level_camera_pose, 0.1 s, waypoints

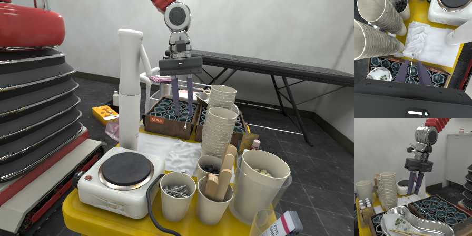R 51 233 572, 19 97 -16, -97 21 13, 30. Camera 345, 5 41 91, 99 -12 0
R513558393519597484403521513030

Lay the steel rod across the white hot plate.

R515567391518597485403520513030
